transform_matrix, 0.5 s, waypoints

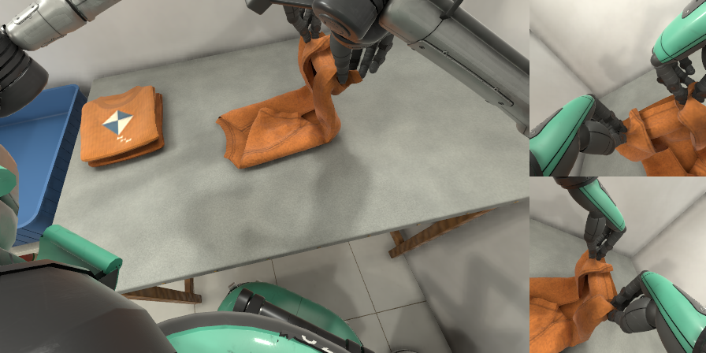R 530 69 961, 18 -3 -98, 98 3 18, 1, tips 15 38 125, 22 53 127, 4 54 127, -13 47 122, -28 49 109. L 622 159 963, 14 -23 -96, -70 66 -26, 0, tips 15 -40 125, 22 -52 126, 4 -53 126, -13 -47 122, -28 -49 109. Base. Head 24 49. Camera 167 32 1217, 43 27 -86, 40 -91 -8
right matrix: -0.022 0.984 0.176 0.530 0.999 0.028 -0.033 0.069 -0.037 0.175 -0.984 0.961; gripper: 0.001; thumb: 0.015 0.038 0.125; index: 0.022 0.053 0.127; middle: 0.004 0.054 0.127; ring: -0.013 0.047 0.122; little: -0.028 0.049 0.109
left matrix: -0.701 -0.701 0.135 0.622 -0.709 0.664 -0.235 0.159 0.075 -0.260 -0.963 0.963; gripper: 0.000; thumb: 0.015 -0.040 0.125; index: 0.022 -0.052 0.126; middle: 0.004 -0.053 0.126; ring: -0.013 -0.047 0.122; little: -0.028 -0.049 0.109
base: 0.000 0.000 0.000
head: 0.422 0.851

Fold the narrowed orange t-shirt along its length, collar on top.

right matrix: -0.017 0.977 0.214 0.493 0.996 0.036 -0.083 0.111 -0.088 0.212 -0.973 0.949; gripper: 0.000; thumb: 0.022 0.084 0.097; index: 0.018 0.023 0.110; middle: 0.005 0.038 0.118; ring: -0.013 0.048 0.122
left matrix: -0.703 -0.689 0.176 0.585 -0.706 0.648 -0.285 0.200 0.082 -0.325 -0.942 0.950; thumb: 0.021 -0.085 0.096; index: 0.017 -0.024 0.112; middle: 0.005 -0.039 0.118; little: -0.027 -0.049 0.109
head: 0.421 0.851
